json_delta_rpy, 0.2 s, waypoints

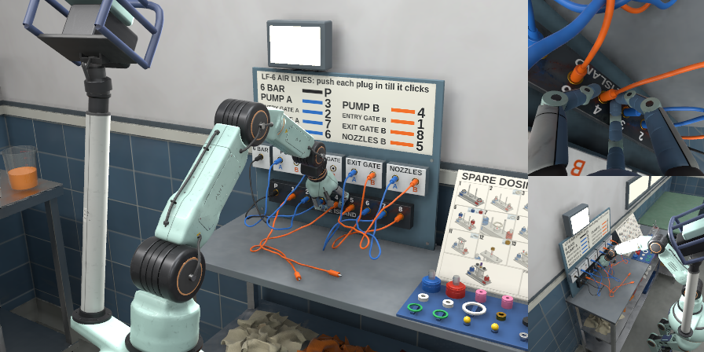R 680 144 966, 55 15 -82, -39 92 -9, 16, tips 0 -32 147, 6 4 146, -8 4 147. Base. Camera -728 -995 1677, 67 67 -32, 70 -71 -3

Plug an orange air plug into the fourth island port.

{"arm": {"position": {"x": -10.9, "y": -2.3, "z": 13.0}, "grip": 0.10, "thumb": {"thumb_x": 0.0, "thumb_y": -0.2, "thumb_z": -0.7}, "index": {"index_x": -1.0, "index_y": -1.1, "index_z": -0.7}, "middle": {"middle_x": 1.2, "middle_y": 0.4, "middle_z": -0.4}}}
